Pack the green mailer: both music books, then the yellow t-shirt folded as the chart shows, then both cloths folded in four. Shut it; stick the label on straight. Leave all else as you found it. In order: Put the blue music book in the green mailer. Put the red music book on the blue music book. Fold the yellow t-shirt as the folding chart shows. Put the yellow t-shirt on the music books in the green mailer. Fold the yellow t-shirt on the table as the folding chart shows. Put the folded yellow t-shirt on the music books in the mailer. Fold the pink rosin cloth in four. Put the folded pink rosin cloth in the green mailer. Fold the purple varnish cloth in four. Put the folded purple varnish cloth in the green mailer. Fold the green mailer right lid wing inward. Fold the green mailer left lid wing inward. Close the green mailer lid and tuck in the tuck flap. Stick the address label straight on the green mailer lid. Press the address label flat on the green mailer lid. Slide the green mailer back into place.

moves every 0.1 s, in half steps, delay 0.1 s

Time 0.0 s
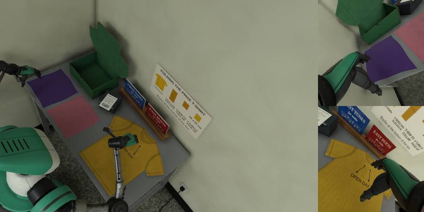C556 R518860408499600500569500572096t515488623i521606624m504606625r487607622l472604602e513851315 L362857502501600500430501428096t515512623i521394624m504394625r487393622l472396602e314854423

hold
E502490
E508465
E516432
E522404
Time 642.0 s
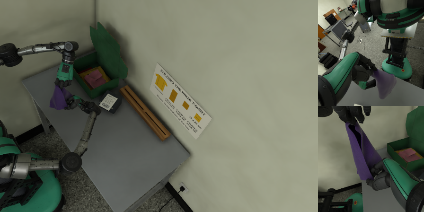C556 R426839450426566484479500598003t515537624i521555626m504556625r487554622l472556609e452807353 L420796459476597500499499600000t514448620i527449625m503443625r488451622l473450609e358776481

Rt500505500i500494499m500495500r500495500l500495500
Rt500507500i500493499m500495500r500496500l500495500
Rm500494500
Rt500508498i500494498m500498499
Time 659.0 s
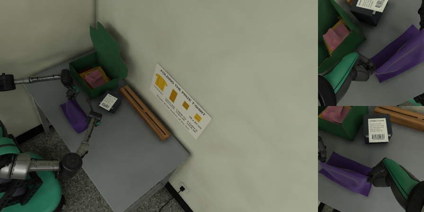C556 R455872448437577502563550559000t514541625i521550626m505549625r487547622l472549609e454805350 L422871485460587470431450448000t514447619i527449625m503443626r488451622l473450609e341827472

R502502501 L500502503
R503506503497498500500 L503506505
R506510502 L509510508499500502500
R507514504497500500500 L514516512497500503500
R509518505497500503500 L515518513
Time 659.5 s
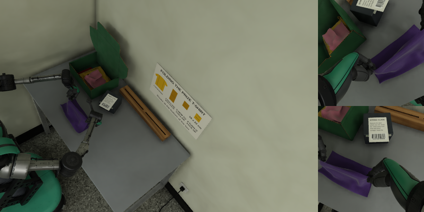C556 R456874449437577501563551559000t514541625i521550626m505549625r487547622l472549609e453806352 L423872486460586469431449448000t514447619i527449625m503443626r488451622l473450609e344826471

R509520505496500502500 L514520512499500502500
R507518504497500500500 L512518510499500502500
R506516502497500500500 L508518509500500503500
R506516502 L506516508
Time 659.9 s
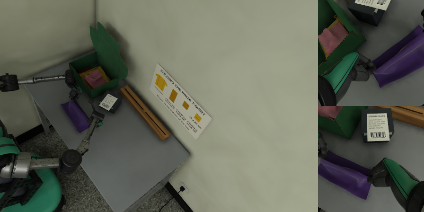C556 R457878450436577499562553558000t514541625i522550626m505549625r487547622l472549609e452807356 L426876489458585468432447449000t514447619i527449625m503443626r488451622l473450609e348824470

R506514502497498500500 L506516505499500502500
R506514502 L505516507
R504514501 L505514504
R502512501 L503512505
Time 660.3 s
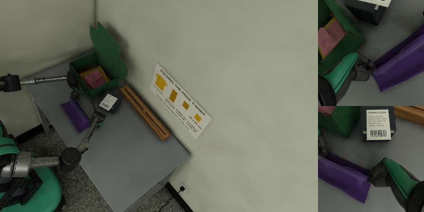C556 R459881450435576497561554557000t514541625i522550626m505549625r487547622l472549609e450808359 L427880490457584467433446449000t514447619i527449625m503443626r488451622l473450609e350823469

R503508500498500499500 L502508504500500500500
R503504500 L500506503
hold
hold
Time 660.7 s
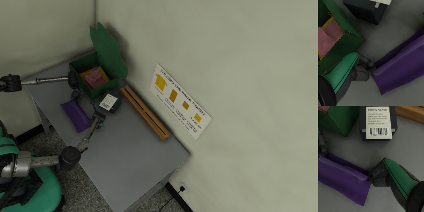C556 R459883451436577496562554557000t514541625i522550626m505549625r487547622l472549609e450809360 L428882490457584467433446449000t514447619i527449625m503443626r488451622l473450609e351823469

hold
Rt505534483i497481491m499492495l500501500 L500498500t504484491i492514493m501511494l500499500
R500498500500498497500t504523490i498488495m499496497r500502500l500503500 L500498500501500498500t503495497i493508496m501507496r500497500l499496500
R502498501t502502497i499504500m499505499r500509500l500508500 L499496502t502513503i495497499m501500498r500493500l499491500
R502498501500498494500t501500499i499501499m501502500r500505500l500505500 L497496503503500497500t504517506i499497500m502501499r500493500l500494500
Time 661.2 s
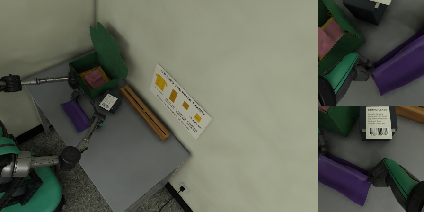C556 R459883451437577496562554557000t513542625i521552626m503550625r487548622l472551609e450809360 L428882490457584468432447449000t511446619i522447625m502442626r488450622l472447609e351823469

R503498500501496493500t502494500i500506499m501507501r500507500l500508500 L499496502504500495500t504525506i499490500m501497498r500490500l500492500
R502498501501496490500t501495500i500503499m500505501r500503500l500504500 L500496500505500494500t506521506i499494500m501500499r500494500
R500496503500496487500t501490500i500509499m500509500r500508500l500507500 L500498500506500492500t502513501i499490499m501494499r500492500l500493500
R502496504503496481500t500497500i500502500m500502500r500504500l500503500 L502498501508500488500t500502500i500497500m500497500r500496500
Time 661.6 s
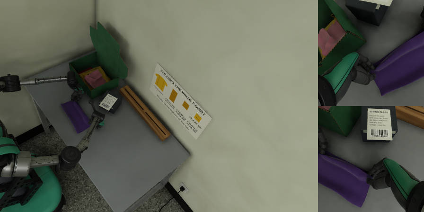C556 R460883451442582494564549559008t515536624i521558625m504558625r487557622l472559609e450808359 L428881491461587471430451447019t516472625i521437625m504439625r488439622l472437609e348825469

R505498504505494475500t500494500i500506500m500506500r500508500l500507500e509484489 L503498503513500482500t499500499i500497500m500496500r500495500l500495500
R505498504506492468500t500497500i500503500m500503500r500504500 L502498504517500477500t499500500m500497501r500496500l500496500
R503496505509492465500t500495500i500505500m500506500r500506500l500506500 L503498503519500474500
R505498507510494464500t500498500i500502500m500502500r500502500l500502500 L503498503519500474500i500499500
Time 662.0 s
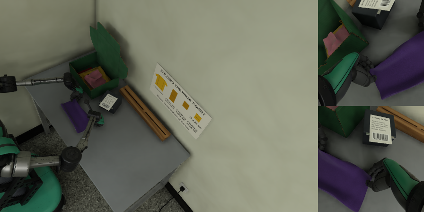C556 R461883452458591495569535564018t515531624i521563625m504563625r487564622l472566609e452805357 L429881492472594479425466443023t515472625i521435625m504435625r488434622l472432609e339830470

R506500508510496467500t500497500i500502500m500503500r500503500l500502500 L505498504518500476500l500499500
R509500508509498468500m500501500 L506500508516500475500
R511502509510500469500 L509502511516500475500
R512504510512500471500l500501500 L511504512518502476500
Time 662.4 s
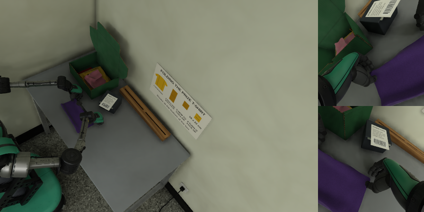C556 R464883454481598502573513567023t515528624i521566625m504566625r487567622l472568609e453805355 L431881494490599492421487440024t515473625i521434625m504434626r488433622l472431609e331834470

R511504512509500474500 L509504511515502479500
R509500511508498475500t500499500i500501500m500501500r500501500l500501500 L508504509513500482500t500501500i500499501m500499500r500499500l500499500
R505496507504496483500l500501500 L508496506509502487500
R502490501500494487500t500498500i500503500m500502500r500502500l500502500 L505490504506506492500t500502499i500498500m500498499r500498500l500498500
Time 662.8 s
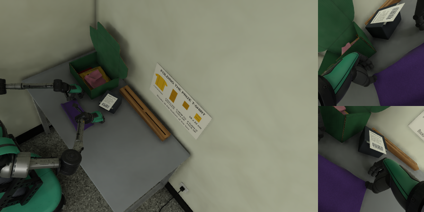C556 R467884456499600508573495568024t515527624i521566625m504567625r487568622l472569609e452807355 L434882496504600503420505440025t515473625i521433626m504434626r488433622l472431609e327836469

R498476499498488490500m500502500l500502500e507482495 L504476501504512495500m500498500e491488516
R495466496497482492500t500497500i500503500m500503500r500502500l500503500e512472489 L504466498501518498500t500501500
R494464495497480495500 L505464497501522498500t500502500i500498500m500498500r500498500l500498500
R489472491497478497500t500498500i500502500m500502500r500502500l500502500 L504472495500524500500t500503500i500498500m500497500r500498500l500497500
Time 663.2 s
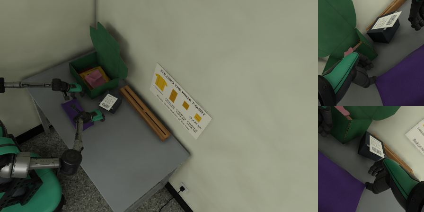C556 R466878456505600507566491575030t515525624i521569625m504569625r487570622l472572609e454803353 L435876496507600505415509449029t515475624i521432625m504432625r488431622l472429609e325833472

R485478490497474500500 L505476488499526502500i500498500m500498500r500498500
R479480487497472500500t500498500i500502500m500502500r500502500l500502500 L505480485499528502500t500502500i500498500m500498500r500498500l500498500
R473480485496470502500 L506480481499530502500
R467482483496468502500t500498500i500502500m500502500r500502500l500502500 L505482478499532504500t500502500i500498500m500498500r500498500l500498500
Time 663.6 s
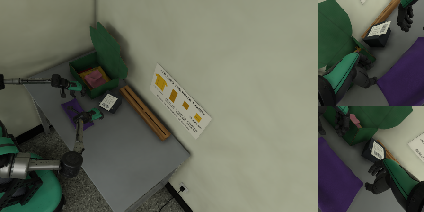C556 R463874454505600506551492586034t515523624i521572625m504571625r487572622l472574609e456799348 L436872494507600503406508466034t515477624i521429625m504429625r488428622l472426609e325830475

R464482480496466502500 L505484475499534504500
R460484479496466502500t500498500i500502500m500502500r500502500l500502500 L504484474499536504500t500502500i500498500m500498500r500498500l500498500
R460484479495466503500e507470482 L505484473499536504500
R457488479495466503500t500497500m500502500r500502500l500502500e506472487 L505484473499534504500t500502500i500498500m500498500r500498500l500498500
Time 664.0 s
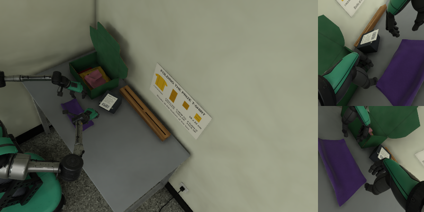C556 R455870449503600504528495596037t515521624i521574625m504573625r487574622l472576609e457794343 L437868489505600502401505490038t515479624i521427625m504427625r488426622l473424609e327827478

R462488480496468502500i500501500e505476485 L505488473499532504500
R462490480496472502500t500498500i500502500m500502500r500502500l500502500e503480487 L504490474499530504500t500502500i500498500m500498500r500498500l500498500
R467488483497474503500 L504490477499526504500t500502500
R470492485497478503500t500498500i500502500m500502500r500502500l500502500 L503492481499522504500t500502500i500498500m500498500r500498500l500498500
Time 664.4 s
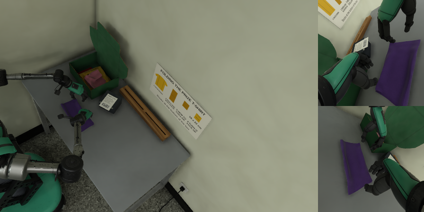C556 R447868445501600502507498600042t515519624i521575625m504576625r487576622l472578609e458790341 L438866483502600501401502513042t515481624i521425625m504425625r488424622l473422609e330825478

R478494489497484503500 L503494484499516502500
R484496491496488502500 L502494488499512502500
hold
R496498499
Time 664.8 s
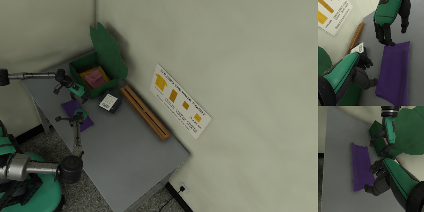C556 R443867443500600500495500600045t514517624i521577625m504577625r487577622l472579609e458788340 L438865480500600500403500524045t515483624i521423625m504423625r488423622l473421609e332824478

hold
hold
R493500502501494498500l500501500 L500500497500504500500t500501500
R485502505503488497500t501499500i500501500m500501500r500501500 L502502494500510500500t500502500i500499500m500499500r500499500l500499500
R477504509501482496500 L505504494500514500500
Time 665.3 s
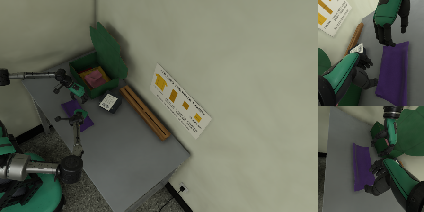C556 R442867443500600501493499600045t514517624i521577625m504577625r487577622l472580609e458788341 L438865480500600500403500526045t514483624i521423625m504423625r488423622l473421609e333824478

R471504512501480496500t500498500i500501500r500501500l500501500 L506504492500518500500i500499500m500499500r500499500l500499500
R466504515502476494500 L506504492500520500500i500499500m500499500r500499500
R463506516504472493500i500501500m500501500r500501500l500501500 L505506491500522500500t501501500i500499500m500499500r500499500l500499500
R464508517504470493500 L506508490500524500500r500499500
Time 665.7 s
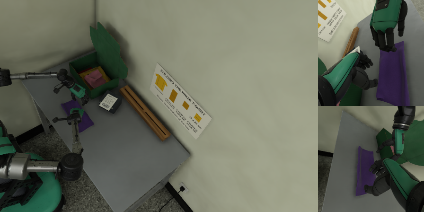C556 R436868446504600502477499597047t515515624i521578625m504578625r487578622l472581609e458789345 L440866478500600500408500538048t514484624i521422625m504422625r488422622l473420609e336823478

R466508518504472495500t500499500i500501500m500501500r500502500l500501500 L508508488500524500500i500499500m500499500r500499500l500499500
R467510520504474495500 L509508489500524500500t500501500r500499500l500499500
R471510522503474497500 L508510488500522500500
R478516529503474497500e493506539 L506516487500522500500
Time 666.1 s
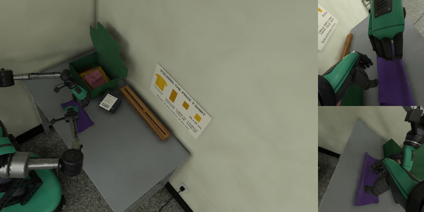C556 R429870449507600506458497591049t515515624i521579625m504579625r487580622l472581609e457790351 L441868476500600500416500554049t515485624i521421625m504421625r488421622l473418609e341822476

R486520535503474497500 L506522484498522499500
R493526536503476497500 L507526485497520497500
R497530531501482498500 L507528485498516499500
R500530518501490498500 L503528490498510499500
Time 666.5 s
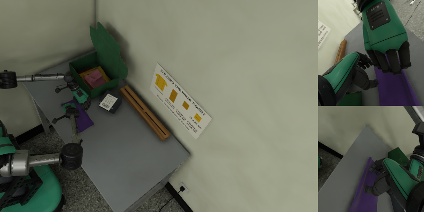C556 R426875457508599509442497582049t515514624i521579625m504579625r487580622l472582609e454795359 L443873473501600499425502566050t515485624i521421625m504421625r488420622l473418609e346823473

R499526507 L500528494
R500526500 L498528499
R498526499 L498524499
R500524500 L500524500
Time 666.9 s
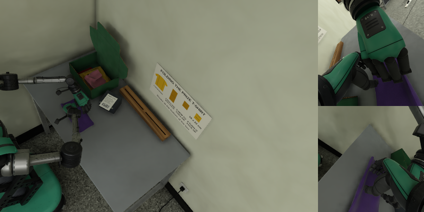C556 R426881458508599509440497580049t515514624i521579625m504579625r487580622l472582609e453799361 L443879472502600498427502568050t515485624i521421625m504421625r488420622l473418609e347824471

R500520500 L500522500
R500516500 L500518500
R500512500 L500512500
R500506500500498500500
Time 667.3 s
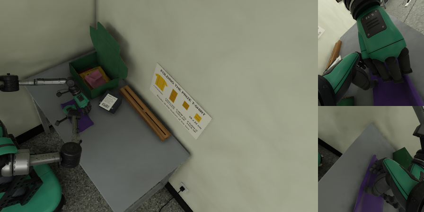C556 R426885458508599510440497580049t515514624i521579625m504579625r487580622l472582609e452801361 L443883472501600498427502568050t515485624i521421625m504421625r488420622l473418609e347825470

hold
hold
hold
hold
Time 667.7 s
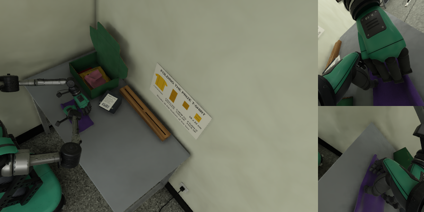C556 R426885458508599510440497580049t515514624i521579625m504579625r487580622l472582609e452801361 L443883472502600498427502568050t515485624i521421625m504421625r488420622l473418609e347825470

R500502500t501500501 L498502499
R500504500 L498504499
L500506500
L500506500
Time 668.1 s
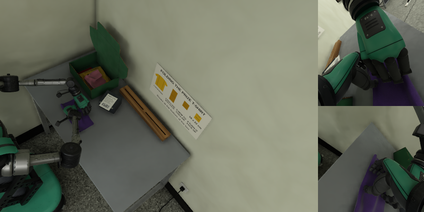C556 R426885458508599510440497580049t515515625i521579625m504579625r487580622l472582609e452801362 L443884472502600498427502568050t515486624i521421625m504421625r488420622l473418609e348825470

R501506498
Rt501502500i500498501m500498500r500498500l500498500 L499506502t500498500i500502500m500502500r500502500l500502500
Rt501505499i500498500r500493500l500494500 Lt500494500i500503500m500501500r500506500l500506500
Rt501512498i499494499m500497499 Lt501487499i500506500m500503500
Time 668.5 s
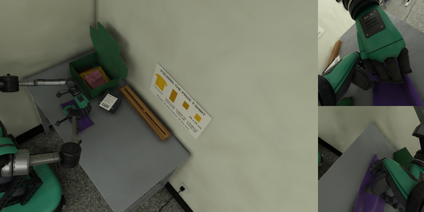C556 R426885458508599509440497580047t515516625i521577626m504578625r487578622l472579609e452801362 L443884472502600499427502568048t515485624i521422625m504422625r488423622l473421609e348825470

R500506500t501517497i499492499m500495499r500494500l500495500 Lt501481497i500509499m500505499r500505500l500505500
Rt501515498i500492499m500495499l500497500 Lt502482497i500509499m500506499r500504500l500504500
Rt501513497i500493499m500494499r500496500l500496500 Lt501487497i500509498m500507499r500505500l500505500
Rt501505500m500496500r500495500l500495500 L500506500502500501500t500496500i500505499r500505500l500505500
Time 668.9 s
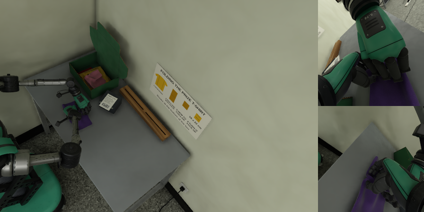C556 R426886458508599510440497580021t515534621i521568624m504571624r487571622l472573609e452802362 L443884472502600498427503568018t516464621i521433624m504430624r488430622l473428609e348825470

R500504500t500500501i500497500m500497500r500495500l500495500 Lt499503501i500502500r500505500l500505500
Rt500496502i500499501r500496500l500496500 Lt499506502m500501501r500504500l500504500
R501506498t500495502r500497500l500497500 Lt499506502i500499501r500503500l500503500
Rm500499500r500497500l500497500 Lr500502500l500502500
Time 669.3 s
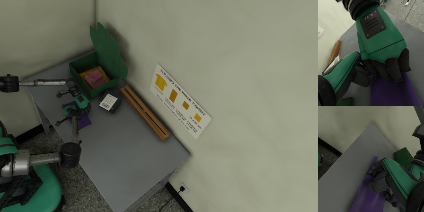C556 R426885459508599510440496580021t515533623i521567625m504569624r487566622l472568609e452802362 L444884472502600499427502568021t515469623i521434624m504431624r488435622l473433609e348825469

Rt500495501i500501500m500500501r501500500l500499500 L497506503t500504501i500498501r500499500l499500500
Rt500493501i500502500m500501501r500504500l500504500 L497508503t500506501i500496501m500499501r500496500l500496500
R501506498t500491502i500503501m500502501r500506500l500506500 Lt500508501i500495501m500498501r500494500l500494500
Rt500491502i501503501r500505500l500506500 Lm500498501r500495500
Rt500490502i501503501r500503500 L499506502t500507501i500495501m500497501l500497500
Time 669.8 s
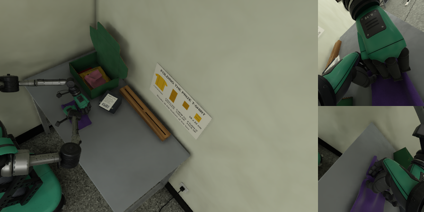C556 R426885458508599510440497580027t514528624i521570625m504570625r487570622l472572609e452802362 L443884472502600499427502568028t515474624i521432625m504431625r488430622l473428609e348825470

Rt501491501 Lt500506501
Rt501491501i500502500 Lt500506501i500496501
Rt501497501i500498500m500498500r500498500l500498500 Lt500500501i500500501m500501501r500503500l500502500
Rt501503500i500497500m500499500r500493500l500493500 Lt500495500i500502500m500501500r500506500l500506500
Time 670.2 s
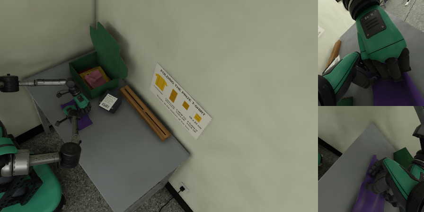C556 R426885459508599510440497580032t514524624i521571626m504571625r487571622l472573609e452802362 L443884472502600499427502568034t515478624i521429626m504429625r488429622l473427609e348825470

R501506498t502510499i500494499m500498499 Lt501487497i500507498m500503499
Rt502515497i499492498m500497499 Lt502481495i500510497m500505498r500505500l500505500
Rt502515497i499492498m500496499r500498500l500498500 Lm500505499l500503500
Rt502515495i500491498m500495499r500498500l500498500 Lt501485495i500508498m500505499
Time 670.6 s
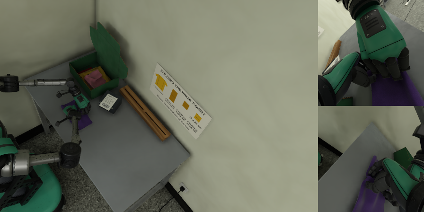C556 R426886458508599510440497580017t515534623i521565625m504568625r487565622l472567609e452802362 L443884472502600499427502568013t516463621i521437624m504434624r488435622l472433609e348825470

R500504500t501509497m500496499r500497500l500497500 L497504500t501491497i500506499m500504500r500502500l500502500
Rt501504499i500496499r500497500l500497500 Lt500494499m500502500r500502500l500502500
R501506498t501499501i500498500m500499500l500497500 Lt501498500i500505499r500503500l500503500
Rt500497502i500499501m500500501r500498500 L499506502t501501502i500503500m500501501r500503500l500503500
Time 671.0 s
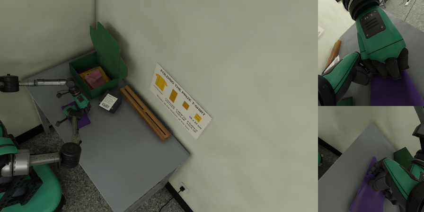C556 R426886458508599510440497580007t515540621i521561624m504563624r487562622l472564609e452802362 L443884472502600499427502568005t515458620i521439624m504437624r488438622l472436609e348825470

Rt500496502i500500501 L499508502t501504502i500501501m500500501r500503500l500503500
Rr500498500l500498500 Lt500505502
Rm500499500r500498500 Lm500500501r500502500l500502500
L499508502t500503501r500502500l500502500
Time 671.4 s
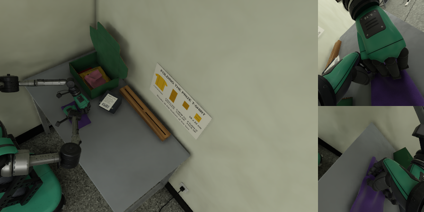C556 R426886458508599510440496580009t515537623i521561625m504563625r487559622l472561609e452802361 L443884472502600499427502568008t515462622i521441624m504438624r488441622l472440609e348825469

Rt500499500i500499500 Lt500501501
Rt501505499i500496499m500498500r500499500 L499506502t501495499i500503500m500502500
R501506498t502512496i500492498m500496499l500499500 Lt501488496i499506498m500504499r500501500
Rt502514495i500491498m500495499 Ll500501500
Rt502516494i500490497m500495499r500498499l501498500 Lt501489496i500507498m500504499r500502500l500502500
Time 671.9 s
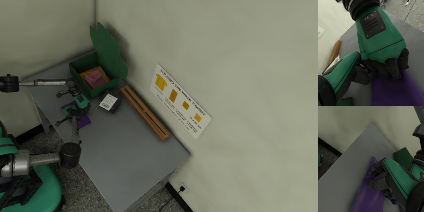C556 R426886459508599510440496580005t515540622i521560625m504560624r487558622l472560609e452802361 L443884472502600499427502568003t516459622i521443624m504441624r488443622l473441609e348825469

Rt503521490i499486495m500495498 Lt502482492i500510496m500505498
Rt504523489i499485494m500495498r500497500l500498500 L499508502t503479490i500512495m500506498
Rt504524488i499484494m501494498 Lt503476488i499514494m500507497
Ri499483494 L499506502
Rt504524488m501493498r500498499l500499500 Lt503476488r500501500l500501500
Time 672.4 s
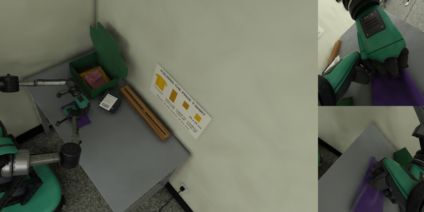C556 R426885459508599510440496580001t514542622i521559625m504558624r487557622l472558609e452802361 L443884472502600499427502568001t516458622i521443624m504442624r488445622l473443609e348825470

Rt504525487i499482493m500493497r500497499 Li499515494m501507498
Rm500493497l500498500 Lt503476488
R501508498t504526487m500492497 Li499516494m500508497r500501500l500501500
Lt503475488m500508497
Ri498482493r501497499
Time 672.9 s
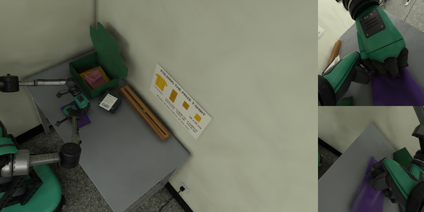C556 R426885459507599510440496580001t514542622i522558625m504557625r487556622l472556609e452802361 L443884472502600499427502568001t516458622i521443624m504442624r488446622l473444609e348825470

Rl500499500 Li499517493r500501500l500501500
Lt503474487m500509497
R500506497t505527487i497482493 L497506500r500501500l500501500
R501502496498500499500 L497500500r500501500l500501500
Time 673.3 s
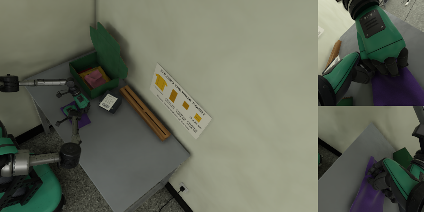C556 R426885459507599510440496580000t514542622i523558625m504557625r488555622l472555609e452802361 L443884472502600499427502568000t516458622i523442625m503443625r488447622l473445609e348825470

R503498497m500492496r500497500 L497494500i497518493r500501500
R503492497500500497500t505527486i498481492m501491496l500499500 L498488499l500501500
R501486498 L498482499t503474487
R501482498501500498500t506527486 L500478500m501508496r500501500
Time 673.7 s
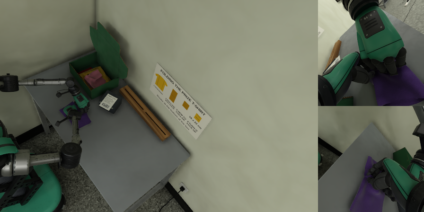C556 R426884458509599510440497580000t514543622i523557625m504557625r488553622l472554609e453801361 L443882472501600499427502568000t515458622i520442625m503444625r488448622l473446609e346825470

R501476498 L500474500t504473486i500519492
R500472500 L500472500l500501500
R500470500498502499500 L500470500
R500470500 L500470500502500501500
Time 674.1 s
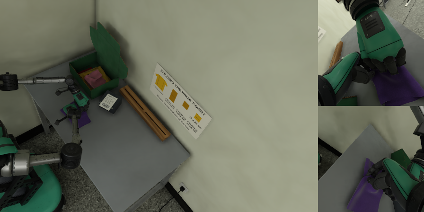C556 R426878458509599510440497580000t514543622i524556625m505558625r488552622l472554609e454798360 L443876472501600499427502568000t515457622i520442625m503444625r488448622l473447609e346824472

R500472500498500499500 L500472500
R497476500 L500478500
R499484502498500499500 L500486500
L500492500
